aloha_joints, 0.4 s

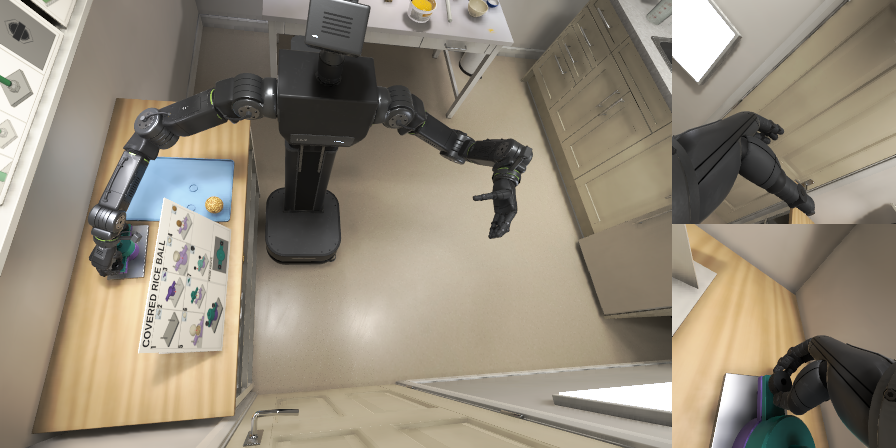R joints -4 64 2 71 58 -43 14, 445 -636 76, 0 0 -100, 88 -47 0, 19, tips 5 23 104, 22 53 105, 6 57 105, -8 34 48, -18 34 43. L joints 2 58 45 121 92 -62 88, 449 368 523, 48 -88 -2, -86 -47 20, 81, tips 13 10 103, 18 -89 104, 3 -89 105, -11 -90 102, -24 -88 86. Torso joints 843. Base. Camera 730 -113 1161, -37 16 -92, 5 99 15
[0.027, 1.004, 0.779, 2.106, 1.610, -1.085, 1.539, 1.00, 0.013, 0.010, 0.103, 0.018, -0.089, 0.104, 0.003, -0.089, 0.105, -0.011, -0.090, 0.102, -0.024, -0.088, 0.086, -0.066, 1.120, 0.027, 1.232, 1.014, -0.748, 0.238, 0.24, 0.005, 0.023, 0.104, 0.022, 0.053, 0.105, 0.006, 0.057, 0.105, -0.008, 0.034, 0.048, -0.018, 0.034, 0.043, 0.843, 0.000, 0.000, 0.000]

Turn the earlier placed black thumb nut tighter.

[0.027, 1.004, 0.778, 2.106, 1.609, -1.085, 1.539, 1.00, 0.013, 0.010, 0.103, 0.018, -0.089, 0.104, 0.003, -0.089, 0.105, -0.011, -0.090, 0.102, -0.024, -0.088, 0.086, -0.059, 1.120, 0.024, 1.228, 1.009, -0.753, 0.240, 0.31, 0.004, 0.020, 0.104, 0.021, 0.057, 0.106, 0.006, 0.060, 0.106, -0.008, 0.033, 0.049, -0.018, 0.033, 0.044, 0.843, 0.000, 0.000, 0.000]
